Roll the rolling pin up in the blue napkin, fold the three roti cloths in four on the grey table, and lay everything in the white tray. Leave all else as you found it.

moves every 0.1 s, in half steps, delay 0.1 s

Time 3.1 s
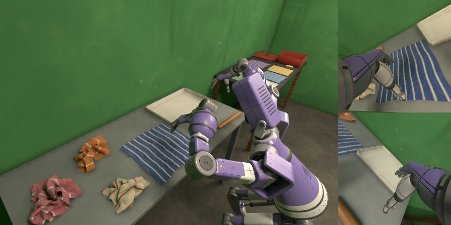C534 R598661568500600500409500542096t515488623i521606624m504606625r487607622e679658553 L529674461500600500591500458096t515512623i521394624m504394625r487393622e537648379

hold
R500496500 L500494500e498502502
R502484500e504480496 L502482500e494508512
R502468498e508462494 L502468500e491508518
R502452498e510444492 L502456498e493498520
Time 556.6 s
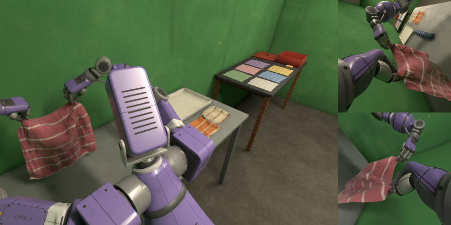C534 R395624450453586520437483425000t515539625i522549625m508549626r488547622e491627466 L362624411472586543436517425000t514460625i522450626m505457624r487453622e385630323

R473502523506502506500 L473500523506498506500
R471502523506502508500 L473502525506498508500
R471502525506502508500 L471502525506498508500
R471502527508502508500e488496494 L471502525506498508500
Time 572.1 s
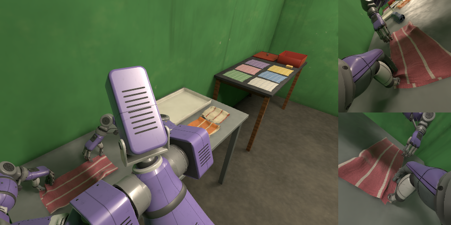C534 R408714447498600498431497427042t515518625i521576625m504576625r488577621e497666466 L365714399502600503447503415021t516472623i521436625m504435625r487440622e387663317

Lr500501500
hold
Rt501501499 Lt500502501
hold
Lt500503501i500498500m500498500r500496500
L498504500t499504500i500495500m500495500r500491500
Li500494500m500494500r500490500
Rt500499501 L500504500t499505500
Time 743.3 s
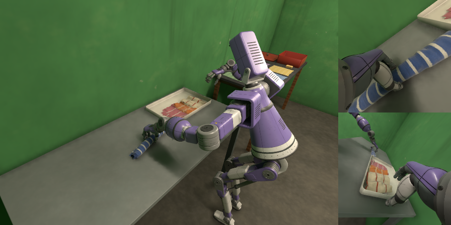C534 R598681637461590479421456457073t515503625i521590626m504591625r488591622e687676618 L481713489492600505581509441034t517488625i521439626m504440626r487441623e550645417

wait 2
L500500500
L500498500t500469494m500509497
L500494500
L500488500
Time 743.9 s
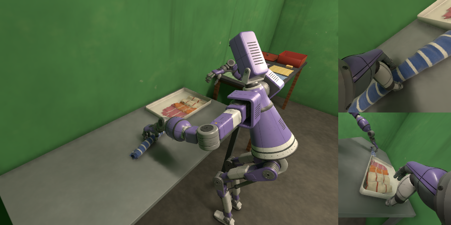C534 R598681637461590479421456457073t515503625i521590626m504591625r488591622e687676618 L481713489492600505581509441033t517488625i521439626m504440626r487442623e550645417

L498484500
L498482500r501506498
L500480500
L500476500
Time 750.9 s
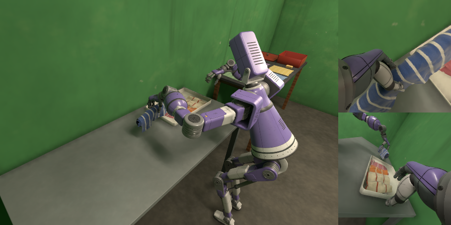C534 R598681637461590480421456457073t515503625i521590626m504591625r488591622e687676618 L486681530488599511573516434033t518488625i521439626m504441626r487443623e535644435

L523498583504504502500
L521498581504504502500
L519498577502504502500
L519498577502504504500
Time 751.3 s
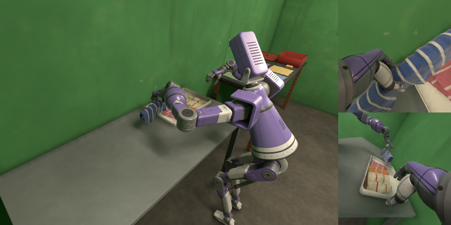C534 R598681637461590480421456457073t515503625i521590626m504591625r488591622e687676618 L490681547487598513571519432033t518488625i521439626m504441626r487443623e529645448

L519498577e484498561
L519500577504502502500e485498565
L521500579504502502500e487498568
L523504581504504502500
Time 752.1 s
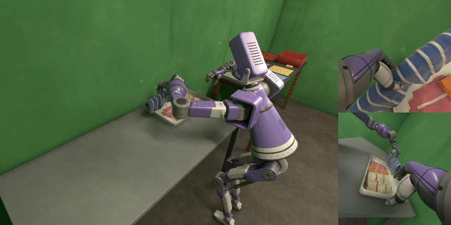C534 R598681637461590480421456457073t515503625i521590626m504591625r488591622e687677618 L497681579484597517567523430033t518488625i521439626m504441626r487443623e523646476

L517502571504504504500
L517504567e510500560
L516504563504502502500e512500559
L514504559504502502500e512498551
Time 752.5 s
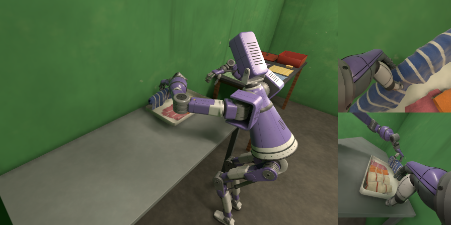C534 R598681637461590480421456457073t515503625i521590626m504591625r488591622e687677618 L501682593483597519566526429033t518488625i521439626m504441626r487443623e524647489

L512506553504502502500
L510506546502502502500
L510508544502502502500
L510514542502502502500
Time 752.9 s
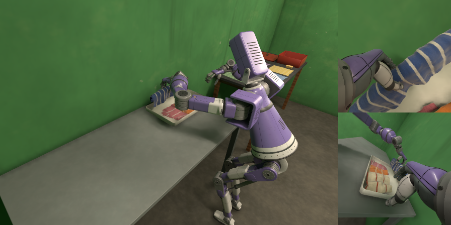C534 R598681637461590479421456457073t515503625i521590626m504591625r488591622e687676618 L503683604482596521564528429033t518488625i521439626m504441626r487443623e527647500

L508516538504502502500
L507516532504502502500
L503514524502502502500
L501512516
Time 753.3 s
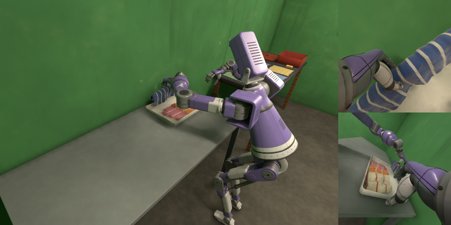C534 R598681637461590480421456457073t515503625i521590626m504591625r488591622e687676618 L504687612480595523563530428033t518488625i521439626m504441626r487443623e530650507

L502506512
hold
hold
hold
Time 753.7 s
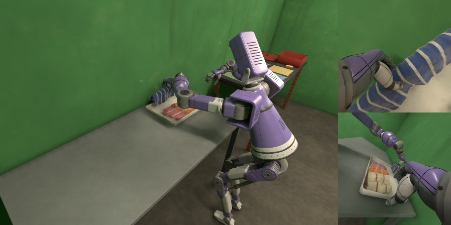C534 R598681637461590479421456457073t515503625i521590626m504591625r488591622e687676618 L504688614480595523562530428033t518488625i521439626m504441626r487443623e531651509

hold
hold
hold
hold
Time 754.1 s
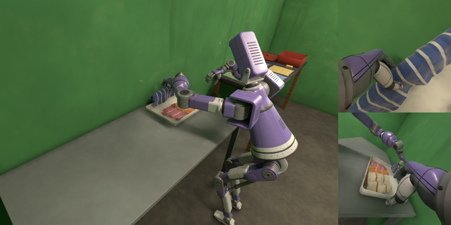C534 R598681637461590479421456457073t515503625i521590626m504591625r488591622e687676618 L504688614480595523562531428033t518488625i521439626m504441626r487443623e531651509

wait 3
L502500500
hold
hold
L500498500
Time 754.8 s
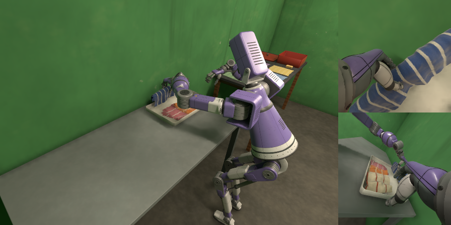C534 R598681637461590479421456457073t515503625i521590626m504591625r488591622e687676618 L504688614480595523562531428033t518488625i521439626m504441626r487443623e531651509

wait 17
L500500500
L498502502
L496506506
L496508508
L496508506
L496508506502500502500
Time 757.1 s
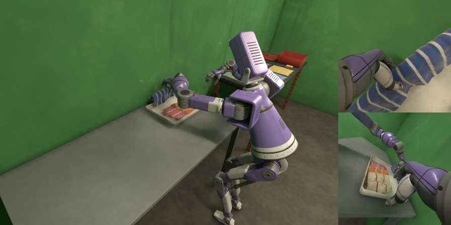C534 R598681637461590479421456457073t515503625i521590626m504591625r488591622e687676618 L504690615480595523562530428033t518488625i521439626m504441626r487443623e531652510

L494508506
L496508506
L498508504
L500510504
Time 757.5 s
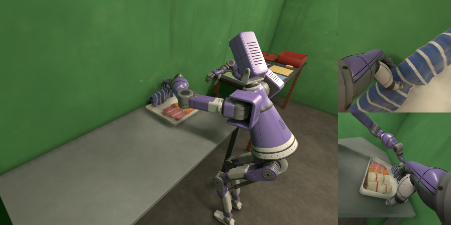C534 R598681637461590479421456457073t515503625i521590626m504591625r488591622e687676618 L503692616479595524562532428033t518488625i521439626m504441626r487443623e532653511

L498510502
L498510502
L500510502
L502510502
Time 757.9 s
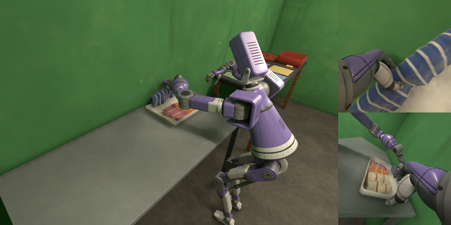C534 R598681637461590479421456457073t515503625i521590626m504591625r488591622e687676618 L502694617479595524562532428033t518488625i521439626m504441626r487443623e533654512

L500510500
L502510498
L504510496498500498500
L506508494
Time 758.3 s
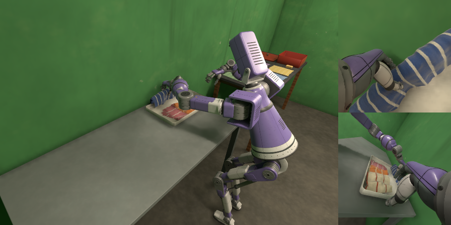C534 R598681637461590479421456457073t515503625i521590626m504591625r488591622e687676618 L502696617479595524562532428033t518488625i521439626m504441626r487443623e533655512

L506506494e498498496
L506506494e496494496
L506504494498500498500e498496496
L508508492e498502496
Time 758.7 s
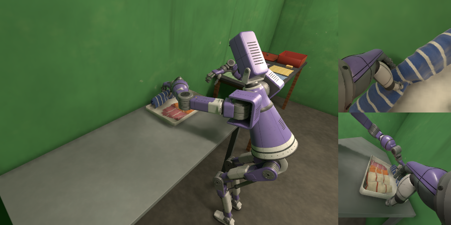C534 R598681637461590479421456457073t515503625i521590626m504591625r488591622e687676618 L504698616480595523562531428033t518488625i521439626m504441626r487443623e533655512

L508506494498500498500
L508508494498500498500
L506506494498500498500
L506506494498500498500
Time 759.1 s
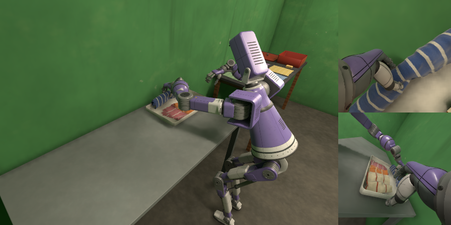C534 R598681637461590479421456457073t515503625i521590626m504591625r488591622e687676618 L505700615481596522563529428033t518488625i521439626m504441626r487443623e532656511

L506506494498500498500
L506506494498500498500
L506508494498500498500
L506508494496500498500
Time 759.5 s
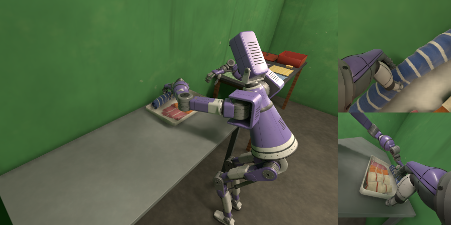C534 R598681637461590479421456457073t515503625i521590626m504591625r488591622e687676618 L507701614483596520563527427033t518488625i521439626m504441626r487443623e532656510

L506508494
L506508494
L506508494498500498500
L506508496
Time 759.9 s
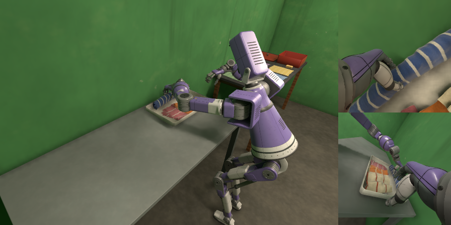C534 R598681637461590479421456457073t515503625i521590626m504591625r488591622e687676618 L508703613483597519563525427033t518488625i521439626m504441626r487443623e532657510

L506508496498500498500
L506508496
L504508496498500498500
L506508496
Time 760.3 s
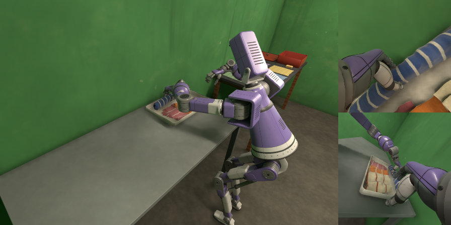C534 R598681637461590479421456457073t515503625i521590626m504591625r488591622e687676618 L509705612485597518564523427033t518488625i521439626m504441626r487443623e532658509

L506508494498500498500
L506508494498500498500
L504508496496500498500
L504510496496500498500
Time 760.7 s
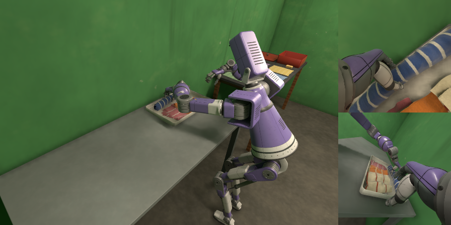C534 R598681637461590479421456457073t515503625i521590626m504591625r488591622e687676618 L510707611486598516564522426033t518488625i521439626m504441626r487443623e532659509

L504510496
L504510496498500498500
L502508498
L502508500498500498500
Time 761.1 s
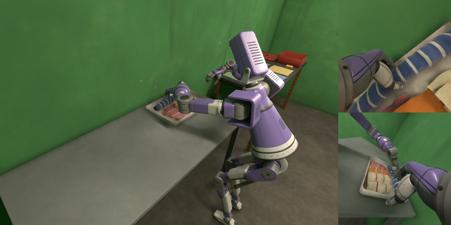C534 R598681637461590479421456457073t515503625i521590626m504591625r488591622e687676618 L511709610487598515564520426033t518488625i521439626m504441626r487443623e532659509

L502508500498500498500
L502506500
L500504498
hold
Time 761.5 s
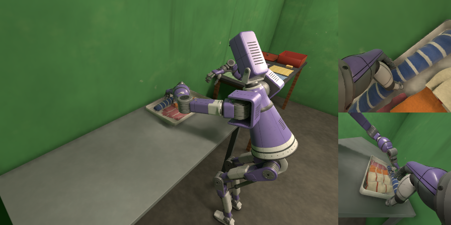C534 R598681637461590479421456457073t515503625i521590626m504591625r488591622e687676618 L511711610488598514565518426033t518488625i521439626m504441626r487443623e533660510

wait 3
L500502500t499470494i499513495m500505497r500503498
Lt498479497i500502498m500497499r500494499
Lt497489499i500491499m500488500r500486499
Lt497493499i500489499m500487500r501489499
